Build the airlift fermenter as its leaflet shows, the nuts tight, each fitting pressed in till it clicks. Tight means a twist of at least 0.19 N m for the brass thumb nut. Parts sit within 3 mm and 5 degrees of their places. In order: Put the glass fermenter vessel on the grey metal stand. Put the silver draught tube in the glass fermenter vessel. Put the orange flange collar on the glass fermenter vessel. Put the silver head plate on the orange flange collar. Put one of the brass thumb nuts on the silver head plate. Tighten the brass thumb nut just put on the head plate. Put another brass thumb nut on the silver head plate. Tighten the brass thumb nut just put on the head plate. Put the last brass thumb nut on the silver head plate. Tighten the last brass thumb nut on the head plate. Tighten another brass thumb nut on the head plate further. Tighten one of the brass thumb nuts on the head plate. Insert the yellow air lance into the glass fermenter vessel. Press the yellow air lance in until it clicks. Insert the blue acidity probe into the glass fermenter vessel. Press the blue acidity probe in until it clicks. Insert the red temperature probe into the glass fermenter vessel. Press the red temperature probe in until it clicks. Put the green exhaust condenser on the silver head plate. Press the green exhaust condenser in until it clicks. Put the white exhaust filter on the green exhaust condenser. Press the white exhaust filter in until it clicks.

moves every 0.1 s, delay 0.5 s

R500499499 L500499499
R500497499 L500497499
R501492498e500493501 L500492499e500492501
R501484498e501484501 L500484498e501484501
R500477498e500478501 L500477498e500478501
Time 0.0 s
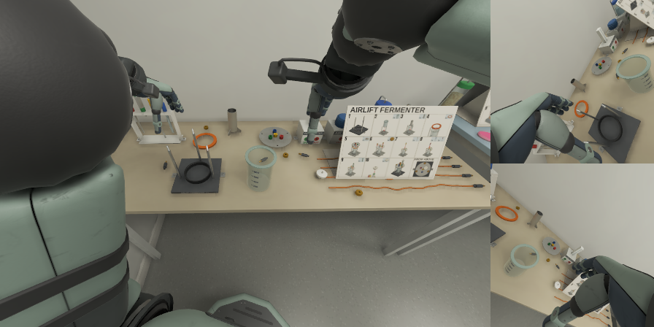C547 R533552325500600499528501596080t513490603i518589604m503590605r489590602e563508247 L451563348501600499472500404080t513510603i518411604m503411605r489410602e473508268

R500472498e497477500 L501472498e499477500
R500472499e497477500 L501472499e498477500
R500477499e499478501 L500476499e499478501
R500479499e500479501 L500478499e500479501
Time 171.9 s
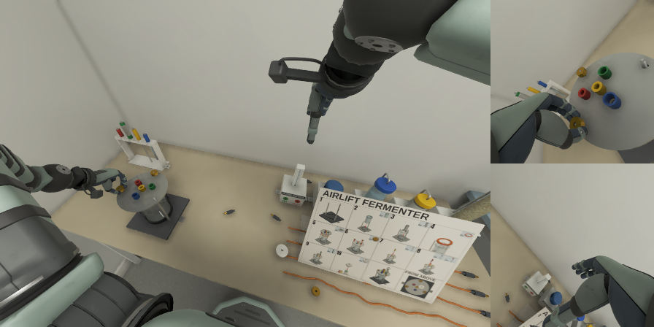C547 R533551325500600499528501596080t513490603i518589604m503590605r489590602e563508248 L388630341500600499473499404016t515475604i519447604m504445605r492466551e407528289

L501500499500555500500t496494499i500499500m500499500
L500499500500555501500t499489497i500503499m500503499
L500498499499555501500t500482495i499506499m499506498
L502498499499555500500t500481494i499507498m499508497r500499500
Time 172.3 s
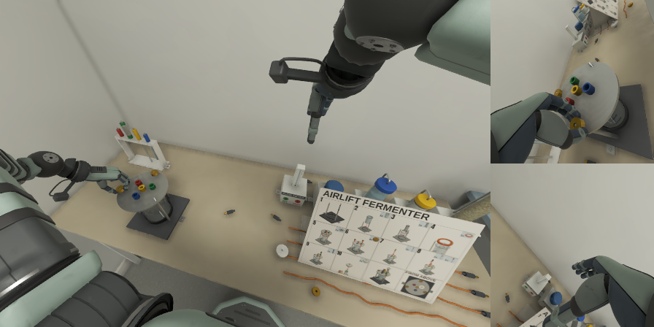C547 R533551325500600499528501596080t513490603i518589604m503590605r489590602e564508248 L388630341500600499412500452018t514476604i519447605m505445605r492466548e398542291

L503498499499556500500m499509497r499499499e525503526
L503498499500556500500t498485496i500505499m500507498e533491528
L503498499500554501500t497488496i500504499m500505498e537488527
L502498499499552501500t496491498i500502500m501503499e541492527
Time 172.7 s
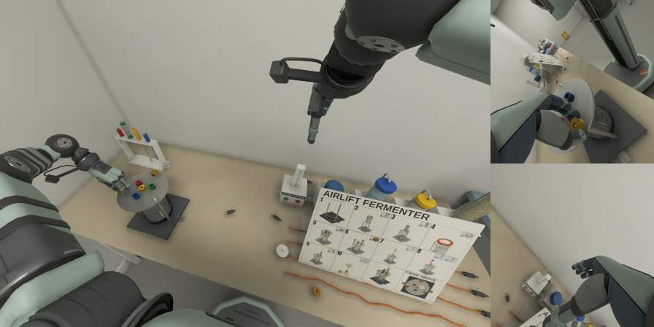C547 R534551325500600499528501596080t513490603i518589604m503590605r489590602e564508247 L388631340499600501408499539018t515476604i520446604m506445604r492465548e395562297

L502499499499542501500t496494499i500501500m500502500e540497524
L503499498499531500500t496496499i500499500m500501500e539500521
L503499497499523500500t496497499r501500501
L503498498500517501500t498498500m500501500r500500501
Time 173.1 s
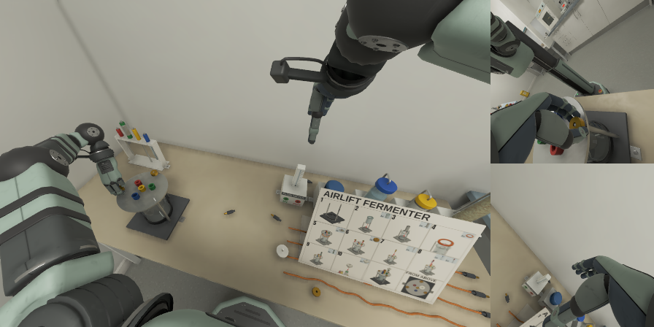C547 R534551325500600499528501596080t513490603i518589604m503590605r489590602e564508247 L387631340500600501454499589016t516476604i519447604m505446604r491464548e403561304

Lt500499500m501500500r499500500
Lt500499500m500499500r499500499
L501499497500500500500t500500499i500501500r500500499
Lt500501500i500499500m500499500
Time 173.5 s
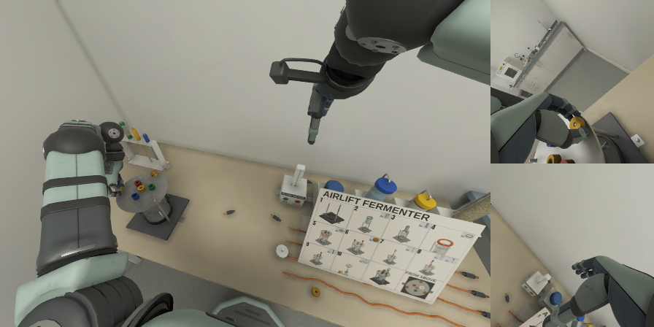C547 R533552325500600499528501596080t513490603i518589604m503590605r489590602e564508247 L387631340500600501513499599018t515476605i520446605m505445605r491464547e418559314

Lm500498500
Lt499505500i500495500m500495500r500500501
Lt498506499i500494500m500495499r500501504
Lt498504500m500496500r501502505
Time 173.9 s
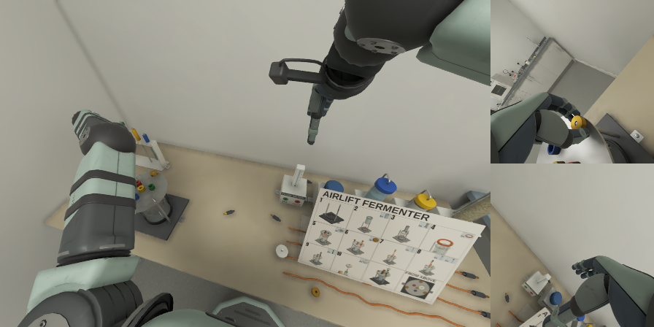C547 R533552325500600499528501596080t513490603i518589604m503590605r489590602e563507247 L387630340500600501527499596021t516478605i520445605m506444605r490464548e429560318

Lt498502500r501502505
Lr500501504
Lt499500500r500500503
L500500498500493500500e489493495
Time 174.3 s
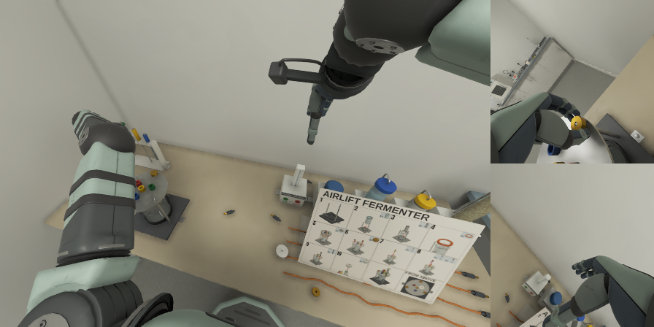C547 R533552325500600499528501596080t513490603i518589604m503590605r489590602e563508247 L387631340500600500527500596027t515481605i520442605m505440605r491464548e429559318

L500500498500481500500
L501499497501468500500
L501499497501456500500
L502499497500448500500
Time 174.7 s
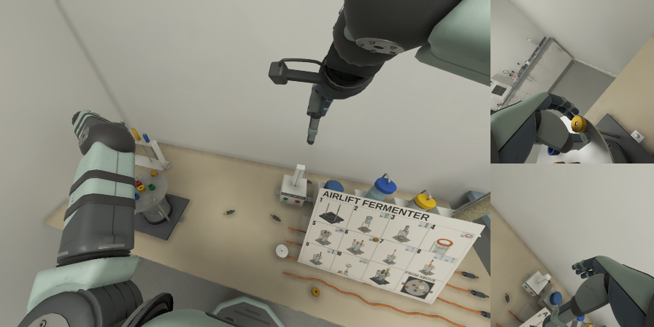C547 R533552325500600499528501596080t513490603i518589604m503590605r489590602e563508247 L387631340500600501527500596033t513484605i520438605m505438605r492467553e429560318

L502498498500445500500
L503498498500445500500
L503499498500445500500
L502499498500445500500
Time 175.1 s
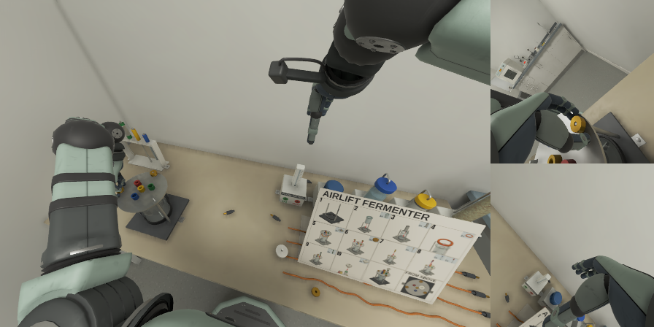C547 R533551325500600499528501596080t513490603i518589604m503590605r489590602e563507247 L387631340499600501495499600033t513484605i520438605m505438605r492466555e414555311

L501499498501445501500
L501499498501445501500
L501499499500446500500
L501499499500446500500e492479469
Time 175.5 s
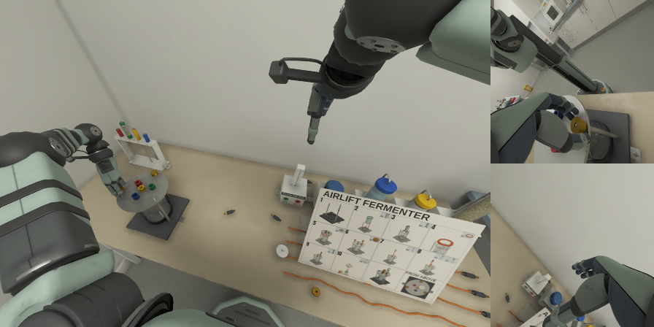C547 R533552325500600499528501596080t513490603i518589604m503590605r489590602e564508247 L387630340500600500433500574033t513484605i520438605m505438605r492466555e403554302

L501499500501445500500e503474480
L501498500501445500500e515469493
L501498500501445500500e526469506
L500498500500445500500e537471518
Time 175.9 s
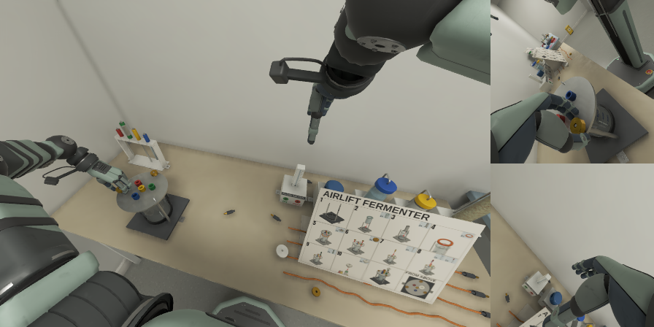C547 R533552325500600499528501596080t513490603i518589604m503590605r489590602e564508247 L388631340499600500400499493033t513484605i520438605m505438605r492466555e392545285

L500498501501445500500e546475529
L500498501501445500500e547479527
L500499501501444500500
L500499500501445500500
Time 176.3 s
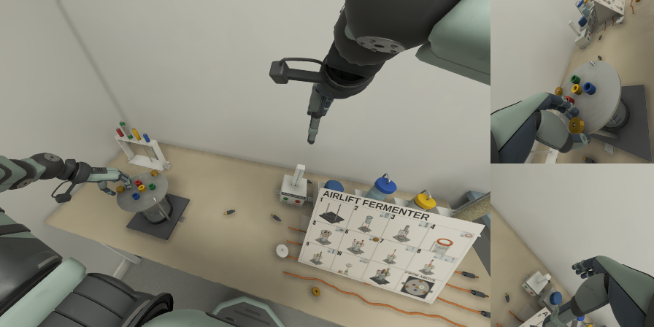C547 R533552325500600499528501596080t513490603i518589604m503590605r489590602e564508247 L388631341500600499427499432033t513484605i520438605m505438605r492466555e394537280

L500498500501446500500
L500498500500450500500
L500498500500457501500
L500499500501468501500
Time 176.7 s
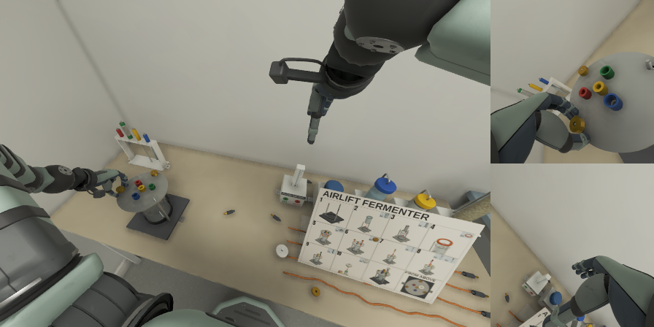C547 R533552325500600499528501596080t513490603i518589604m503590605r489590602e563508247 L388631341501600499508499400033t513484605i520438605m505438605r492466555e416524290

L500499499501483500500
hold
hold
hold
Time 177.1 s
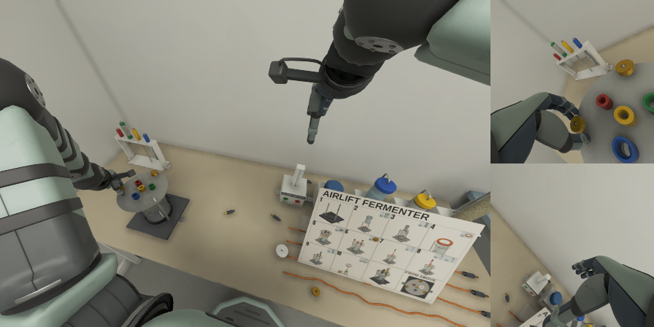C547 R533552325500600499528501596080t513490603i518589604m503590605r489590602e563508247 L388630341501600499573499431033t513484605i520438605m505438605r492466555e433523299

hold
hold
hold
Lt500498500m500501500
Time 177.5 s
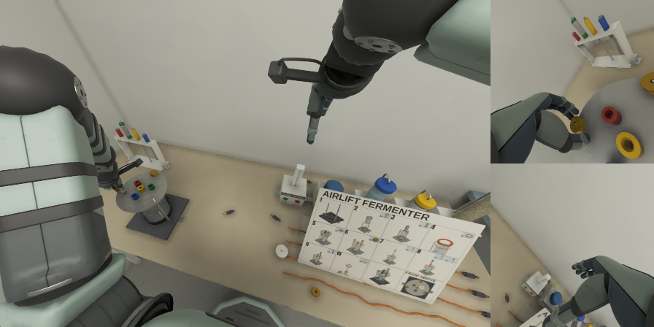C547 R533552325500600499528501596080t513490603i518589604m503590605r489590602e563507247 L387630341501600500586499449033t513484605i520438605m505438605r492466555e436523300

Lt500495500i500504500m500505500
Lt500494500
Lt500495500i500504500m500505500
Lt500498499i499500500m500501499
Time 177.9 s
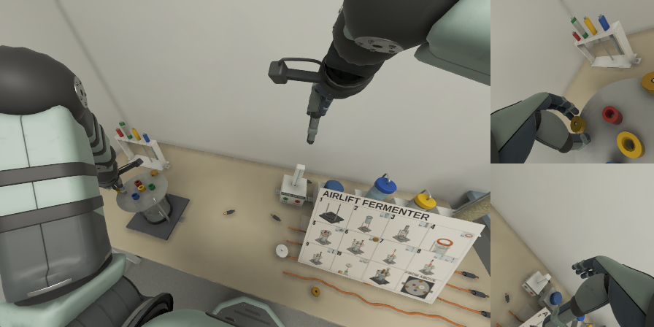C547 R533552325500600499528501596080t513490603i518589604m503590605r489590602e563508247 L387630341501600500586499448033t513484605i520438605m505438605r492466555e437523300

Lt500493498i499503500m500504499
Lt501487496i499506499m500506498r500500497
Lt501491498i500504499m500504499
Lm500504498
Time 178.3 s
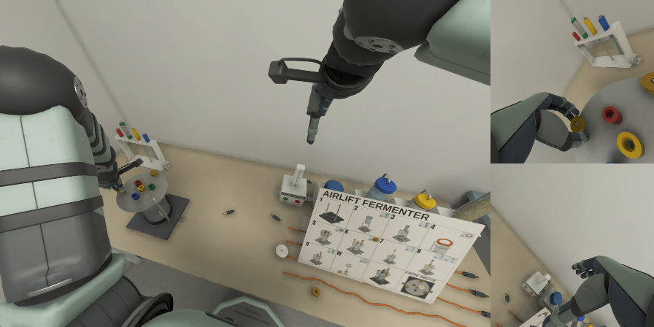C547 R533552325500600499528501596080t513490603i518589604m503590605r489590602e563508247 L387630341501600500586499448026t513480605i520441605m505441605r492466555e437523300

L501499499500511500500t501490497i500503499m500505498r500500498
L501499499500524500500t501488497i500504499m500506498r500500498
L501499499500537500500r500500498
L501499499500547500500t501488497i499505499r500500498
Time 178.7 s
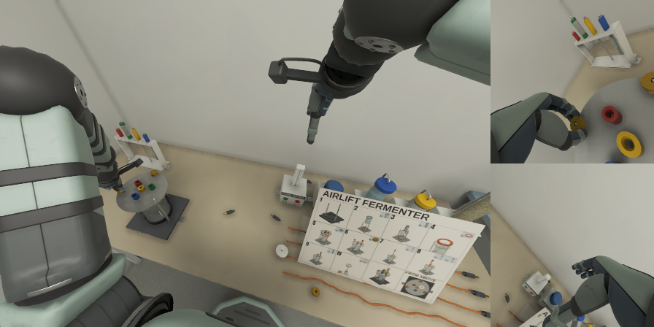C547 R533552325500600499528501596080t513490603i518589604m503590605r489590602e563508247 L387631341501600500586499448019t513476604i519444605m505444605r492466553e437523300

L501499499500553500500r500500498
L502499499500555500500
L502499499501555500500
L503499499501556500500r500499499
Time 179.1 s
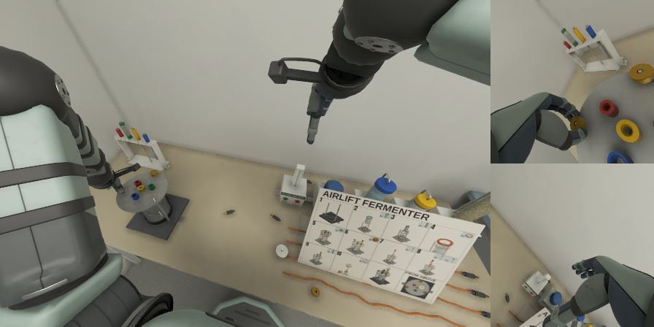C547 R533552325500600499528501596080t513490603i518589604m503590605r489590602e563508247 L387631341501600499572499431019t513476604i520444605m505444605r492466551e433522298

L503499498500556500500m500506498
L503499498500556500500t500487496r500499499
L503499498500556500500t500485496i500505499m500507498r500499499
L503499498500556500500t501483494i500506498m500508497
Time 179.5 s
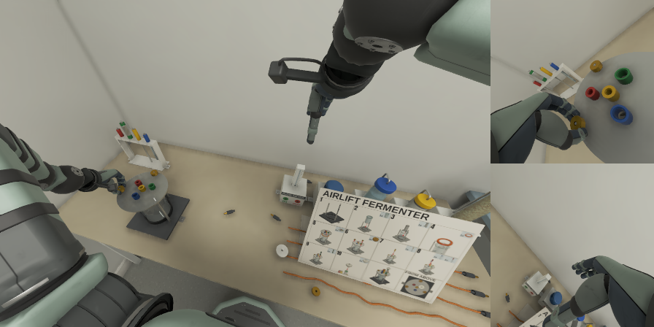C547 R533552325500600499528501596080t513490603i518589604m503590605r489590602e563508247 L388631341501600499506499400019t513476604i519444605m505444605r492466549e415524290

L504499498500556500500r500499499
L503499498500555500500t500485495i499503499
L502499499500555500500t498486496i499500500m499506498
L501499499500555500500t498487496m499505498
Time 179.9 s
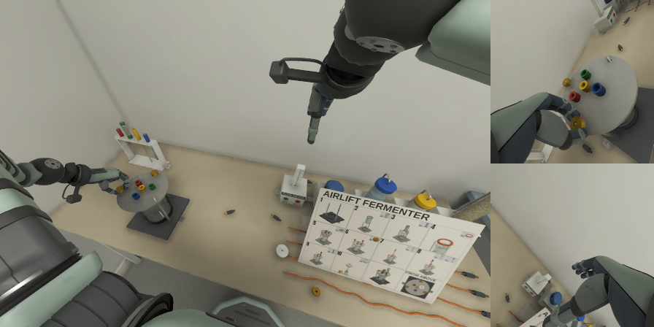C547 R533552325500600499528501596080t513490603i518589604m503590605r489590602e564508247 L388631341500600499433499426019t513476604i519445605m505444605r492465548e403534290

L502498499500555500500
L503499499499555500500t497487496i500502500
L503499499499555500500t497485495i500503499m500507497e524505526
L504499499499555500500e531493527
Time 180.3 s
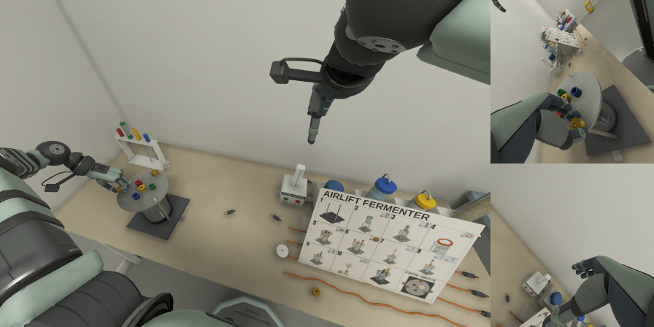C547 R534552325500600499528501596080t513490603i518589604m503590605r489590602e564508247 L388631340499600500400499497016t515476604i519448604m506446604r492464547e395551293

L504499499499554500500e536489527
L504499499499552500500t497484495e541491528
L503498498500544500500t497483494i500503499m501508497e541494525
L504499497500533500500e541499522
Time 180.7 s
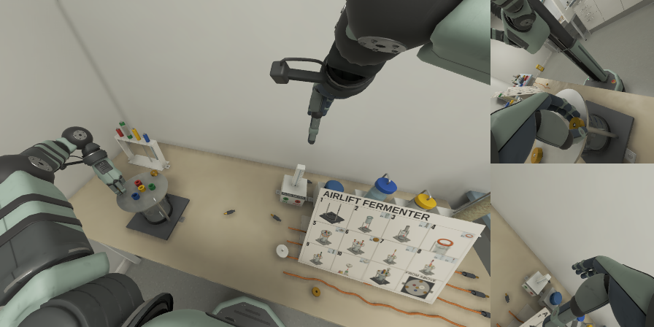C547 R534552325500600499528501596080t513490603i518589604m503590605r489590602e564508247 L387631340499600501428499569017t515475604i519447604m504445604r492464547e396563298

L504499497499525500500e548500522
L504498497499518500500t498490498i500502500m500505499e544500517
Lt500499500i499500500m499500500
L503498497501502500500t500501500i500499500m499500500
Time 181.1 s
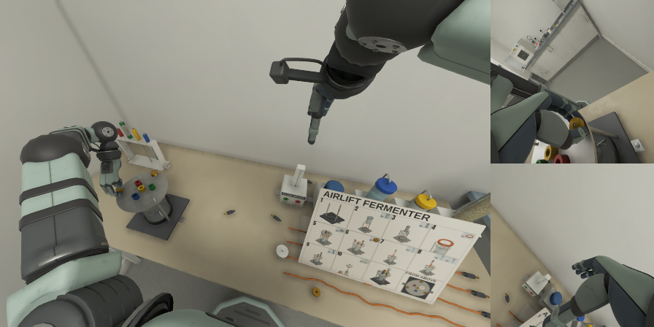C547 R533552325500600499528501596080t513490603i518589604m503590605r489590602e564507246 L386631340500600501501499600016t515475604i519447604m505445604r492464547e414559311

Lm499499500
Lt498500500i500499500
Li500499500m500498500
Lt498503499i500496500m500495499
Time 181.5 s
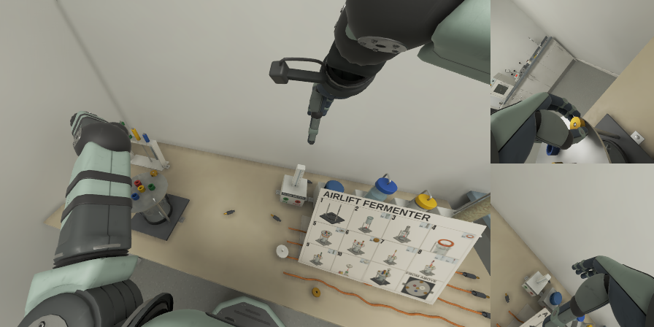C547 R533551325500600499528501596080t513490603i518589604m503590605r489590602e564507246 L387630340500600500528500596017t515476604i520447604m506445605r492464547e427559317

Lt499504499i500496500
Lm500498500
Lt499503500i500498500m500499500r500501503
L500500497500494501500i500498501m501499501r500501504
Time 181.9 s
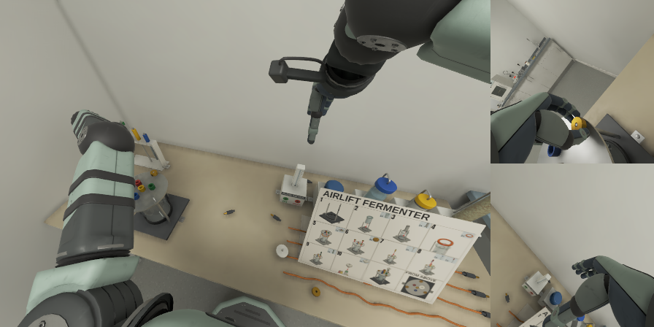C547 R533551325500600499528501596080t513490603i518589604m503590605r489590602e563507247 L387630340500600500528500596021t515478605i520445604m505444605r492464547e429559318

L500500497500482501500t499501501i500497501m501498501r500500505
L500500497501469500500r500501505
L501499497501457500500r500501504
L502499497500449500500t499500500r500501503
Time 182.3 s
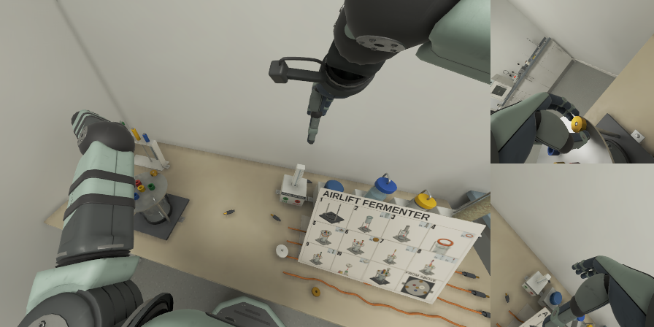C547 R533551325500600499528501596080t513490603i518589604m503590605r489590602e563507247 L387630340500600500528500596029t514482604i520441604m505440604r492464547e429559318

L503498498500445500500
L503499498501445500500
L502499498501445500500
L502499498500445500500
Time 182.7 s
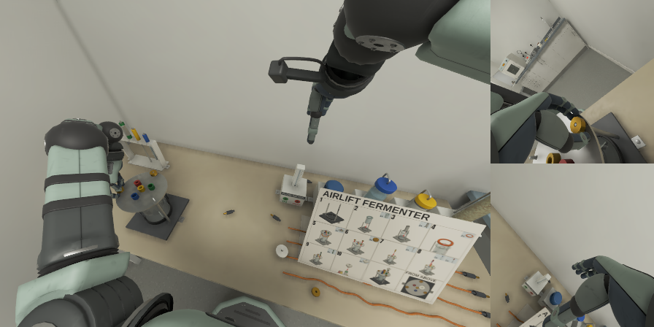C547 R533551325500600499528501596080t513490603i518589604m503590605r489590602e563507247 L386631340499600501497499600032t513483605i520439605m505438605r492465553e419556313

L501499498500445500500
L501499499500446500500
L501499499500445500500
L502499499501445501500
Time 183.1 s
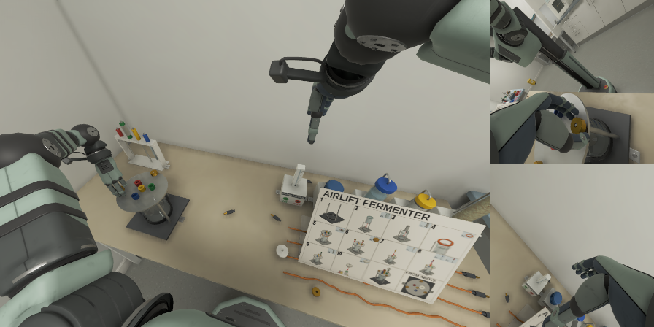C547 R533551325500600499528501596080t513490603i518589604m503590605r489590602e563508247 L387630340499600500421499561032t513483605i520438605m506438605r492466555e400553299

L502499499501445501500e502472478
L501498500501445501500e515470494
L501498501501445500500e526469507
L501498501501445500500e535471517
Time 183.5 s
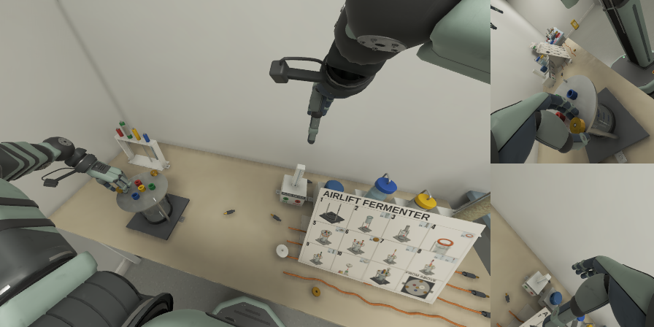C547 R533551325500600499528501596080t513490603i518589604m503590605r489590602e564508247 L388631340500600499401500486032t513483605i520438605m506438605r492466555e392546285

L500498501501445500500e545475528
L500498501501445500500e547480528
L500498501501445500500
L500498500501445500500
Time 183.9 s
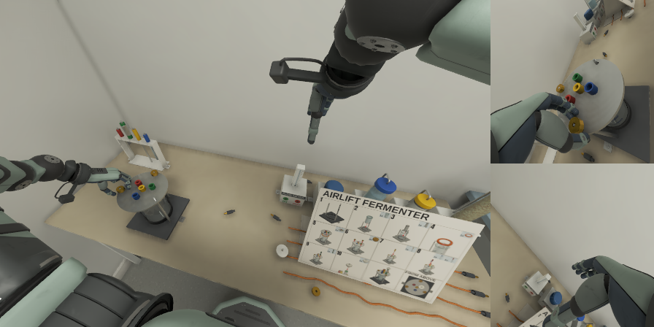C547 R533551325500600499528501596080t513490603i518589604m503590605r489590602e564508247 L388631341499600499433499426032t513483605i520438605m506438605r492466555e394537280

L499498499501446500500
L499498500501449500500
L500499501501457500500
L500499500501467500500
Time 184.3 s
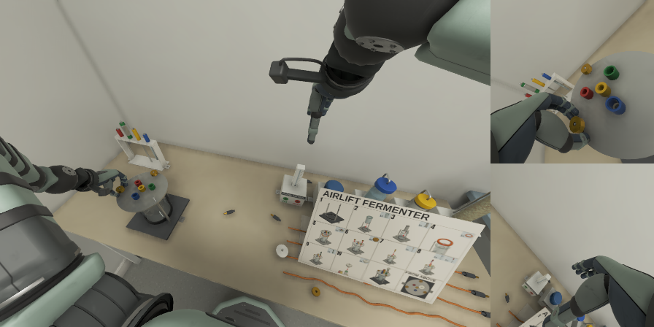C547 R533552325500600499528501596080t513490603i518589604m503590605r489590602e563508247 L388631341500600499506499400032t513483605i520438605m506438605r492466555e411526289

L500499499500481500500
hold
hold
hold
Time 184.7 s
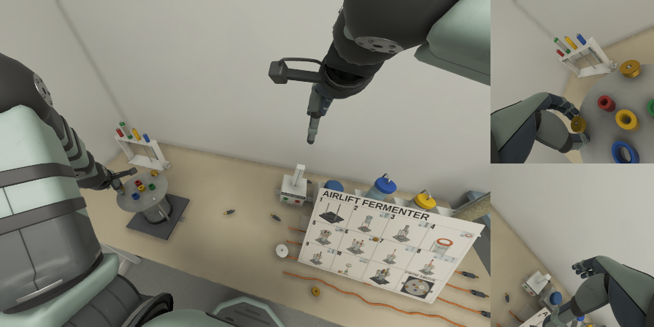C547 R533552325500600499528501596080t513490603i518589604m503590605r489590602e563508247 L387631341501600500572499430032t513483605i520438605m506438605r492466555e429522296

hold
hold
hold
Lt500499500m500501500
